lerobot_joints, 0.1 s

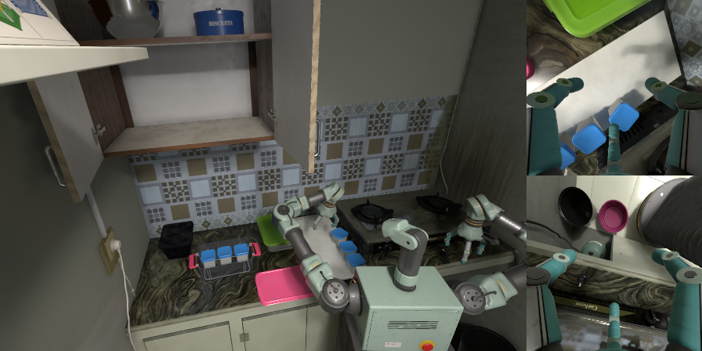R joints 138 77 -108 120 -120 141 81, 325 -401 1014, 0 0 -100, 0 100 0, 118, tips 0 -67 147, 58 34 146, -58 34 146. L joints 114 32 -94 98 -128 117 40, 555 175 1017, 32 14 -94, 91 24 34, 98, tips 0 57 146, 49 -28 146, -49 -29 147. Torso joints 245. Base. Camera -636 398 1864, 90 6 -43, 4 -100 -4
{"right_j1.pos": 138.3, "right_j2.pos": 76.6, "right_j3.pos": -108.2, "right_j4.pos": 119.8, "right_j5.pos": -120.3, "right_j6.pos": 141.0, "right_j7.pos": 81.1, "right_grip.pos": 83, "right_thumb_x.pos": 0.0, "right_thumb_y.pos": -67.2, "right_thumb_z.pos": 146.5, "right_index_x.pos": 57.9, "right_index_y.pos": 33.6, "right_index_z.pos": 146.4, "right_middle_x.pos": -57.9, "right_middle_y.pos": 33.6, "right_middle_z.pos": 146.4, "left_j1.pos": 114.4, "left_j2.pos": 31.9, "left_j3.pos": -94.4, "left_j4.pos": 97.5, "left_j5.pos": -127.9, "left_j6.pos": 116.7, "left_j7.pos": 40.3, "left_grip.pos": 69, "left_thumb_x.pos": 0.0, "left_thumb_y.pos": 57.3, "left_thumb_z.pos": 146.4, "left_index_x.pos": 49.2, "left_index_y.pos": -28.5, "left_index_z.pos": 146.3, "left_middle_x.pos": -49.3, "left_middle_y.pos": -28.8, "left_middle_z.pos": 146.6, "t1.pos": 244.6, "forward.pos": 0.0, "left.pos": 0.0, "turn_left.pos": 0.0}

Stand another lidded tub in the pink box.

{"right_j1.pos": 138.3, "right_j2.pos": 76.6, "right_j3.pos": -108.2, "right_j4.pos": 119.8, "right_j5.pos": -120.2, "right_j6.pos": 141.0, "right_j7.pos": 81.1, "right_grip.pos": 83, "right_thumb_x.pos": 0.0, "right_thumb_y.pos": -67.6, "right_thumb_z.pos": 146.3, "right_index_x.pos": 57.7, "right_index_y.pos": 33.3, "right_index_z.pos": 146.2, "right_middle_x.pos": -57.7, "right_middle_y.pos": 33.3, "right_middle_z.pos": 146.2, "left_j1.pos": 112.1, "left_j2.pos": 22.7, "left_j3.pos": -92.6, "left_j4.pos": 89.6, "left_j5.pos": -127.9, "left_j6.pos": 115.3, "left_j7.pos": 43.3, "left_grip.pos": 69, "left_thumb_x.pos": 0.0, "left_thumb_y.pos": 57.5, "left_thumb_z.pos": 146.3, "left_index_x.pos": 49.5, "left_index_y.pos": -28.7, "left_index_z.pos": 146.3, "left_middle_x.pos": -49.4, "left_middle_y.pos": -28.9, "left_middle_z.pos": 146.5, "t1.pos": 244.6, "forward.pos": 0.0, "left.pos": -0.1, "turn_left.pos": 0.0}
